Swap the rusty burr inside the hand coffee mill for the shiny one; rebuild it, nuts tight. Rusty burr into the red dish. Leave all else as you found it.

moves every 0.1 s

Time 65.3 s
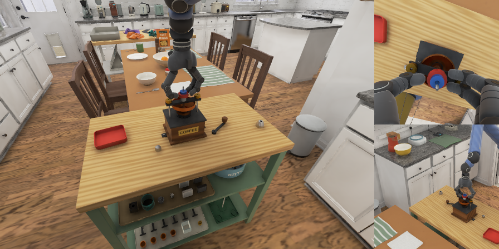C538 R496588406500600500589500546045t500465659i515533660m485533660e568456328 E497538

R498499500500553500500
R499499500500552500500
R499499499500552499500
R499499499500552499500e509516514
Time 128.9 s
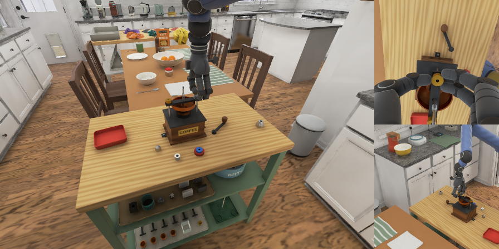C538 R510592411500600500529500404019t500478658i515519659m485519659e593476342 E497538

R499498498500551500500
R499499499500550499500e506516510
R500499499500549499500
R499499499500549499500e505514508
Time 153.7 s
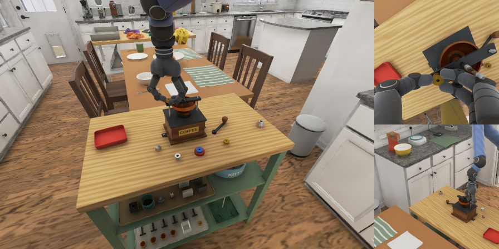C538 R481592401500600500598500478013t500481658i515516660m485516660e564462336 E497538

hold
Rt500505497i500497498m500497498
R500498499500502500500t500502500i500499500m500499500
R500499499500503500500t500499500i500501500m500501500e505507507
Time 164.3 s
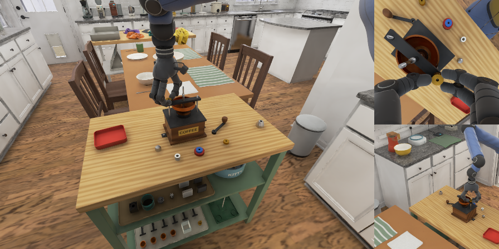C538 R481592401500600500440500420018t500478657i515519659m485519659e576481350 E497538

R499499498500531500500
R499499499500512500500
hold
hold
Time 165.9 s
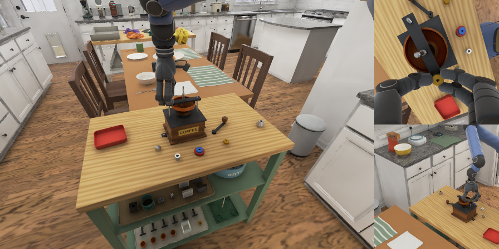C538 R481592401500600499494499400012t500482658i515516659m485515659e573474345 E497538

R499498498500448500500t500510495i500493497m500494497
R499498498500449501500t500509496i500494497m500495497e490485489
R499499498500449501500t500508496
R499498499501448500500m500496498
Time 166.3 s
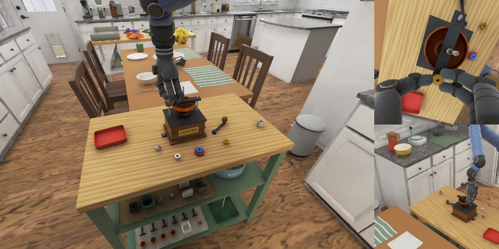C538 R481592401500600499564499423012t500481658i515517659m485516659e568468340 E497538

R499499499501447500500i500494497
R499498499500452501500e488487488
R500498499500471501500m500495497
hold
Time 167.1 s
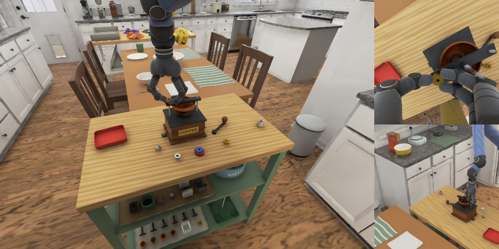C538 R481592401500600500598500479012t500481658i515517659m485516659e563462335 E497538

R500499499500504500500t500502499i500499499m500499499e506509509
R500499500500505500500t500499500i500501500m500501500e507511510
R500499500500507500500t500498500i500502500m500502500e506511510
R500499499500510500500t500498500i500502500m500502500
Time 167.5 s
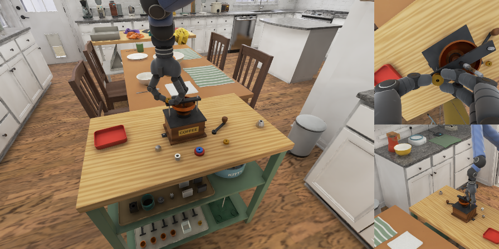C538 R481592401500600500596500472016t500479658i515518659m485518659e566465338 E497538

R500499499500516500500
R499499499500530499500
R499499500500544499500
R499499500500550500500
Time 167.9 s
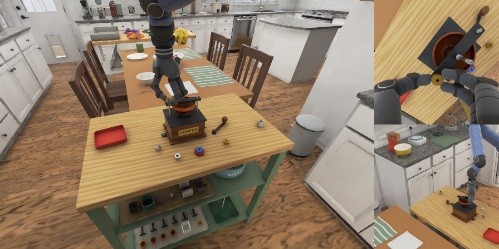C538 R481592401500600500582500442019t500478658i515519660m485519659e569469342 E497538

R500499499500551500500e510518513
R500498499500551499500
R499498499501551499500
R499499499501549499500e505512509
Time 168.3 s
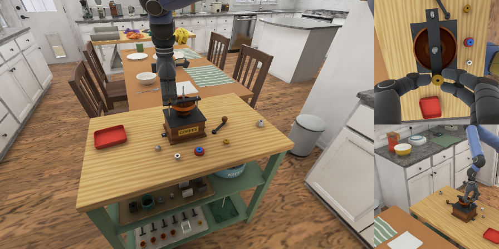C538 R481592401500600500510500400019t500478658i515519660m485519659e574476346 E497538

R500500498500546500500e502508506
R499499498500544500500
R500499498500546500500
R500499498500548499500e504515510
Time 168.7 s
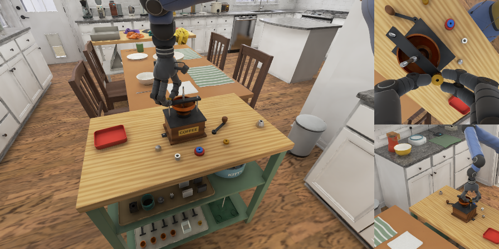C538 R481592401500600500445500417019t500478658i515519660m485519659e577481349 E497538

R500499499500537499500
R498499499500517500500
R499499499500504500500
hold
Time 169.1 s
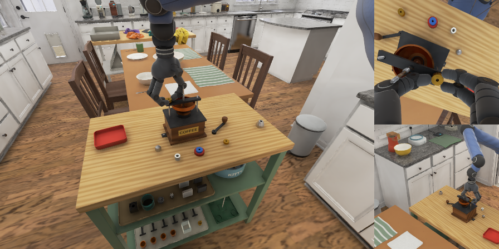C538 R482592401500600500420500440019t500478658i515519660m485519659e577483351 E497538

Rt500502500i500500501m500500501
R498499499500499500500e498498499
R499499499500497500500t500506498i500496499m500497499e496494496
R499498498500496500500t500512495i500491496m500492496e496494496
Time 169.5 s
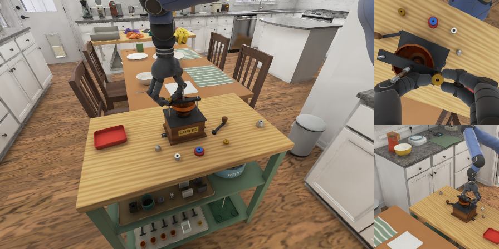C538 R482592401500600500421500438017t500479658i515519660m485519660e576481350 E497538

R499499498500495500500t500517490i500487493m500487493
R498499498500492500500
R498498498500488500500t500516491i500488494m500489495
R498497498500476500500t500515492i500489495m500490496
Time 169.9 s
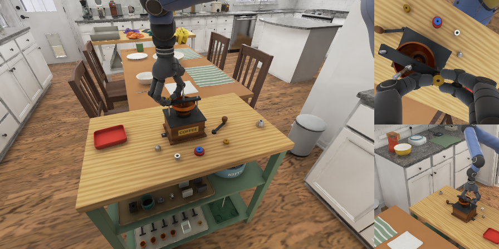C538 R482592401500600499429500429011t500482657i515516659m485516658e576480349 E497538

R498497498500461500500t500514492i500490495m500491496e493489494
R498498498500451500500t500512493i500491496m500492496
R498498498501449500500t500511494i500492496m500493497e490485490
R498498498500448500500t500510495i500493497m500494498
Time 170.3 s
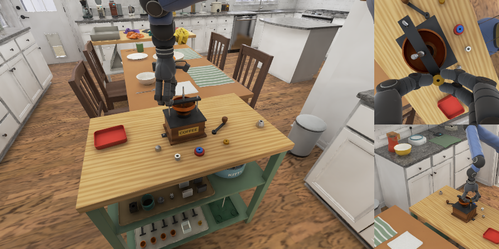C538 R481592401500600500486500401012t500482658i515517659m485516659e573474345 E497538

R498498498500448500500m500495498
R498498498500448501500t500509495i500494497e490485489
R499498498500448501500
R499498498500449500500t500508496m500495498
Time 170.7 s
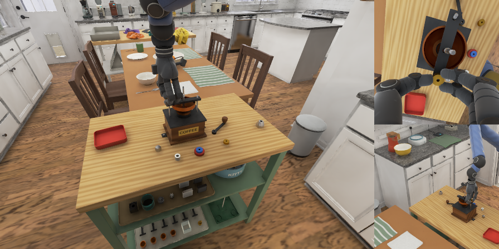C538 R481592401500600499558500419012t500482658i515517659m485516659e568467340 E497538

R500498498500448500500e487486488
R500498498500448501500i500494498m500496498
R500498498500462501500
R500499499501483500500
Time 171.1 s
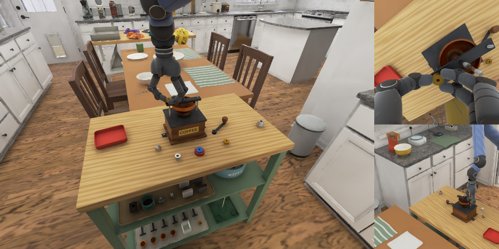C538 R481592401500600499597500474013t500482658i515517660m485516660e563462335 E497538

hold
Rt500507496
Ri500495498m500496498
R500499499500501500500t500503498i500498499m500498499
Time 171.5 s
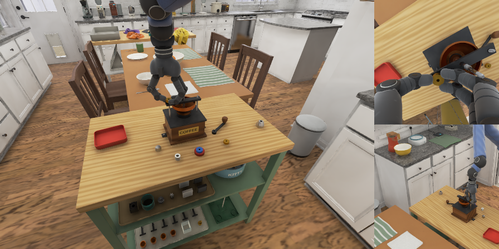C538 R481592401500600500597500477013t500481658i515517660m485516660e563461335 E497538

R500499499500502500500t500499500i500501500m500501500e505507506
R500499500500504500500t500498500i500502500m500502500
R500499500500505500500t500498500i500503500m500503500
R500499499500508500500
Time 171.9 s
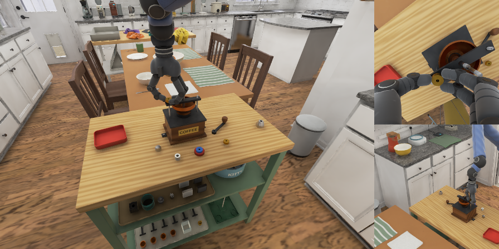C538 R481592401500600500596500471018t500478659i515519660m485519660e564463336 E497538

R500499499500513500500
R499499499500526500500
R499499499500540500500
R500499499500548500500e511517514
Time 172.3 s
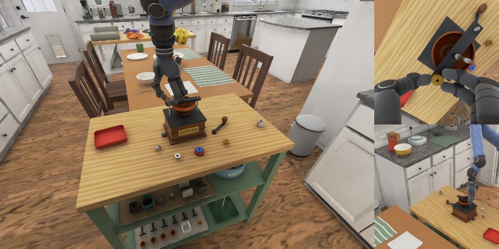C538 R481592401500600500573500432019t500478659i515521660m485520660e568467339 E497538

R500499499500550500500
R499498499500551499500
R500499499500551499500e507517514
R499499499500551499500
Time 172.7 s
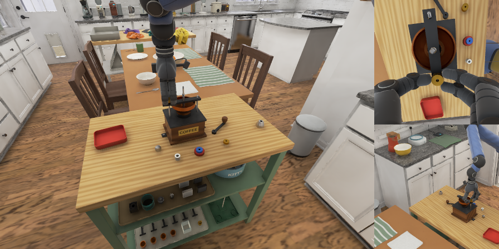C538 R481592401500600500506500400020t500478659i515521660m485520660e572473344 E497538

R499499499501551500500
R499500498500550500500e507517511
R500499498500550499500
R499499498500550499500
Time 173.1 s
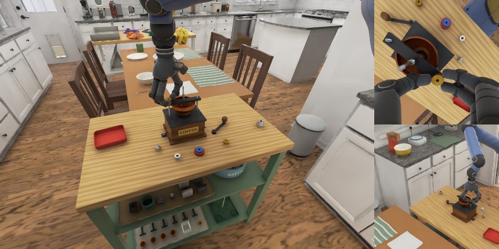C538 R481592401500600500436500423020t500478659i515521660m485520660e576480349 E497538

R499499499500536500500
R499499499500516500500
hold
hold
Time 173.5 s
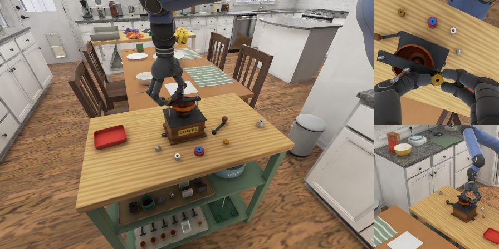C538 R481592401500600500420500440020t500478659i515521660m485520660e577483351 E497538

R499499499500498500500t500501500i500498500m500499500
R499499499500497500500i500495500m500495500
R499499499500495500500e497497499
R499498499500494500500i500495500m500495500e497496498
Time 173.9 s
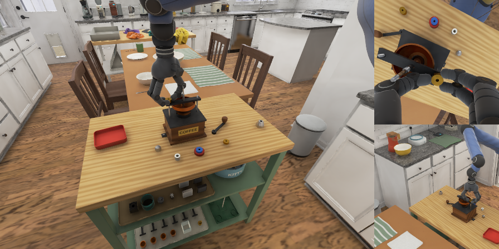C538 R481592401500600500424500435016t500478659i515517660m485516660e577482350 E497538

R499498499500490500500t500504498i500498499m500499499
R499499499500484500500t500511494i500493495m500494496
R499499499500470500500t500517491i500489493m500489494
R499498499500457500500t500517490i500487493m500488493
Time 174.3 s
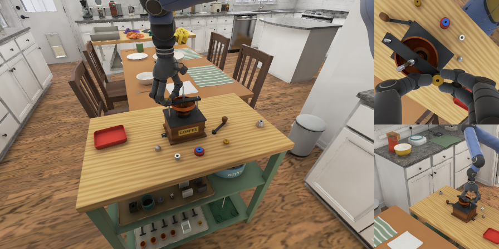C538 R481592401500600499450499413012t500481658i515516659m485515659e576480349 E497538

R498497499500451500500t500517491i500486494m500487494e491485491
R498498498501450500500i500486493
R499498498501449500500
R499498499500449500500e490486489
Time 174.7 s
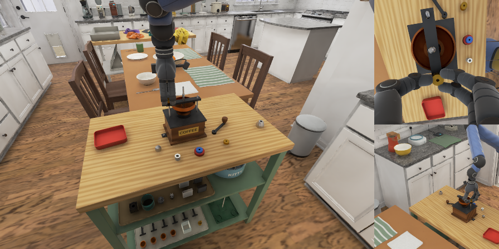C538 R481592401500600500522500403011t500481658i515516659m485514659e572474345 E497538

R499498499500449500500
R499498498500449501500
R499498499500449501500e489485489
R500498499500448500500
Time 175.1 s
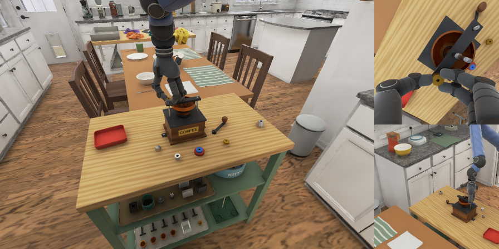C538 R481592401500600500584500445011t500482658i515516660m485514659e568467339 E497538

R499498499500452500500t500515491i500487493m500489494
R499498499500471500500
R500497499e503504503
R500495500e508509508
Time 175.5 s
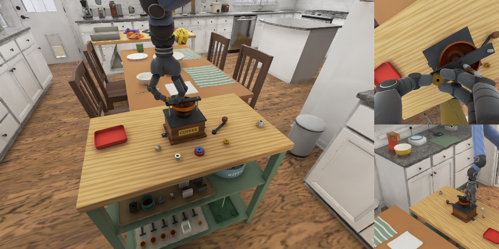C538 R481591401500600500598500478011t500482658i515516660m485514659e565463337 E497538

R499495500t500513493i500488494m500490495e507509507
R499496499500500500500t500511494i500490495m500492496
Rt500513493i500488494m500491495
Rt500514492i500487493m500489494
Rt500511494i500490495m500492496
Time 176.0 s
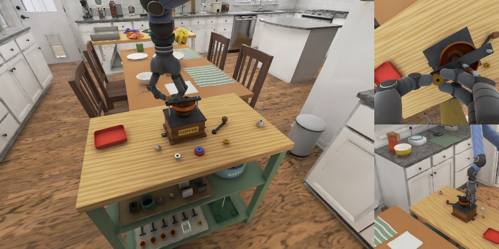C538 R481590401500600500598500478011t500482658i515516660m485514659e567465338 E497538

R499497499t500510495
R499491499
R499484499
R499475499
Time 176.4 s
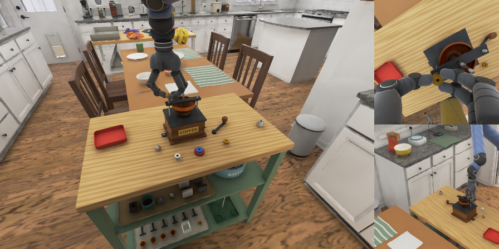C538 R481586400500600500598500478011t500481658i515516660m485514659e567463336 E497538

R498471499500501500500
R497477498500503500500
R495490497500506500500
R490504496500515500500
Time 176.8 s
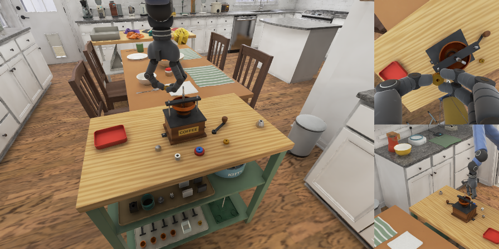C538 R480579400500600500596500471011t500481658i515516660m485514659e567460334 E497538

R483516494500526499500
R477529491500536499500t500512494i500489495e490525525
R473537489501542499500t500513493i500488494m500490495e489532529
R473541488501543500500t500515492i500487493m500489494e489537531
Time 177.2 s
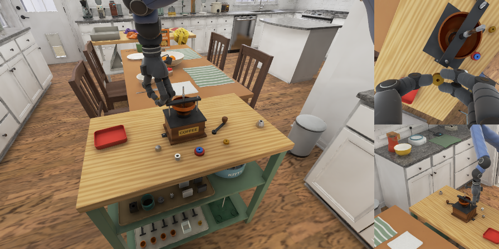C538 R470592397501600500567500425011t500481658i515516660m485514659e563470343 E497538

R474543489500542500500t500515491i500486492e488539530
R475543490500540500500
R476544490501538500500
R478545490501535500500
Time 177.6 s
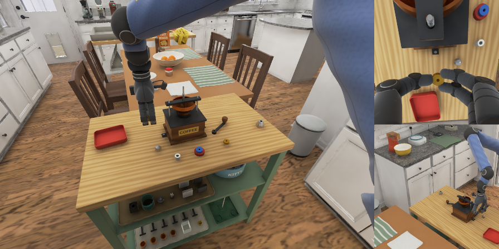C538 R460612393501600500514500401011t500482658i515516660m485514659e558486355 E497538

R480545491500531500500
R484541493500525500500e487535518
R488536494501519500500e490529514
R492529496501511501500e494524511
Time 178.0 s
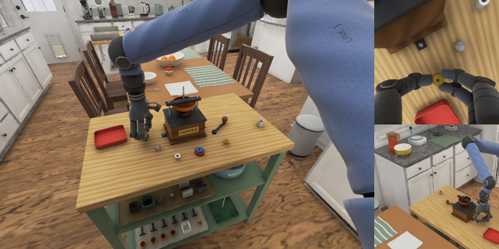C538 R454630390501600500480500402011t500482658i515516660m485514659e552501362 E497538

R496522498500505501500
R499512499
R500506499t500511494i500488494m500491495
Rt500510495i500490495m500492496
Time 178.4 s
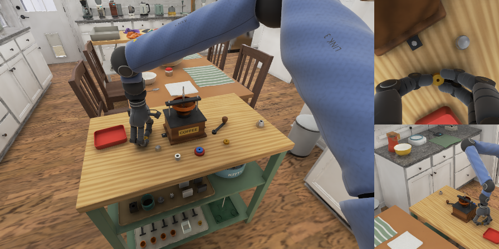C538 R453635390500600499478499403011t500482658i515516660m485514659e551506365 E497538

hold
R499499499
hold
Rt500507496i500492496m500494497
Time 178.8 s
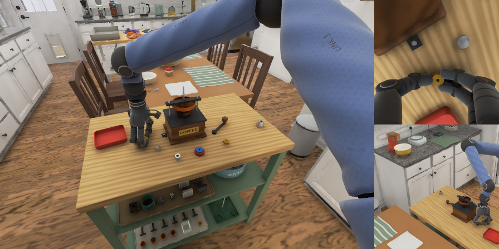C538 R453635390500600499478499402011t500481658i515516660m485514659e551506365 E497538

Rt500502499i500498499m500498499
R499498499t500499500i500501500m500501500
R499497499t500498500i500502500m500502500
R499496499t500497500i500503500m500503500
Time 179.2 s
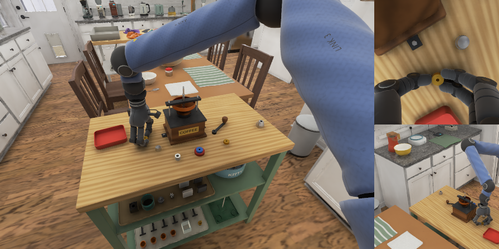C538 R453634390500600499478499402016t500479659i515518660m485516660e551506365 E497538

R500495499t500496500i500505500m500505500
R500492499t500491500i500511500m500512500
R499485499t500494500i500508500m500510500
R499480499m500506500
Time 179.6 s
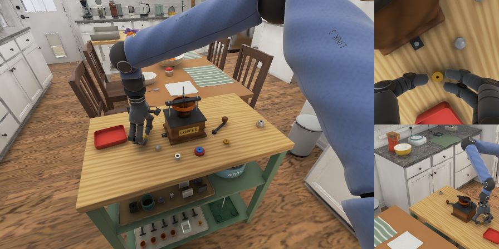C538 R453630390500600500478500402033t500471659i515527660m485527660e552504364 E497538

R499483499
R499489499
hold
hold
